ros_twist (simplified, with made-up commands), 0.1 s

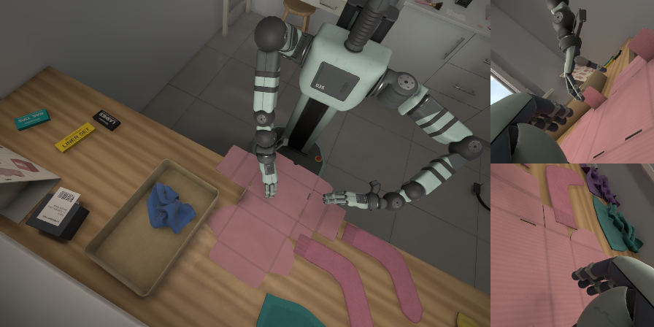R 520 -45 817, -1 1 -100, 74 67 0, 81, tips 13 -10 103, 18 89 104, 3 90 105, -11 90 102. L 458 202 810, 23 -54 -81, -31 74 -59, 81, tips 13 11 103, 18 -88 105, 3 -89 105, -11 -90 103. Base. Camera 915 -48 1664, -44 -11 -89, -45 88 11

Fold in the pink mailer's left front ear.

right_twist: {linear: {x: -0.113, y: 0.061, z: -0.130}, angular: {x: -0.09, y: 0.06, z: -0.07}}
right_gripper: {position: 0.081}
right_thumb: {thumb_x: 0.000, thumb_y: 0.000, thumb_z: 0.000}
right_index: {index_x: 0.000, index_y: 0.000, index_z: 0.000}
right_middle: {middle_x: 0.000, middle_y: 0.000, middle_z: 0.000}
right_ring: {ring_x: 0.000, ring_y: 0.000, ring_z: 0.000}
left_twist: {linear: {x: -0.133, y: -0.027, z: -0.112}, angular: {x: -0.30, y: -0.14, z: -0.36}}
left_gripper: {position: 0.081}
left_thumb: {thumb_x: 0.000, thumb_y: 0.000, thumb_z: 0.000}
left_index: {index_x: 0.000, index_y: 0.000, index_z: 0.000}
left_middle: {middle_x: 0.000, middle_y: 0.000, middle_z: 0.000}
left_ring: {ring_x: 0.000, ring_y: 0.000, ring_z: 0.000}
cmd_vel: {linear: {x: 0.000, y: 0.000}, angular: {z: 0.00}}
